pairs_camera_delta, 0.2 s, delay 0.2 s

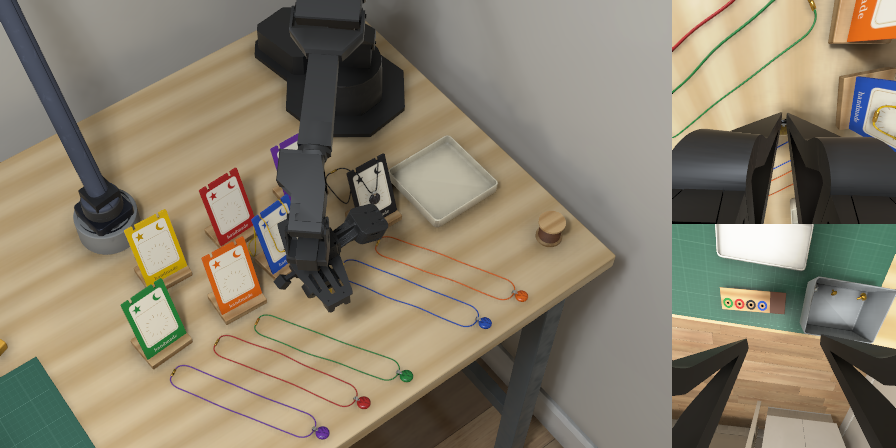R -421 390 1271, -1 58 82, 67 -60 44, 66. L -27 95 1656, 6 46 89, -49 -76 43, 4. Camera 1454, -2 -58 -81

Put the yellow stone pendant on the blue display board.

R: position x=+0 y=+0 z=+0 rotation rx=+0.0 ry=+0.1 rz=+0.0 | L: position x=-3 y=-13 z=-2 rotation rx=-3.2 ry=+1.0 rz=+15.9 grip=-4
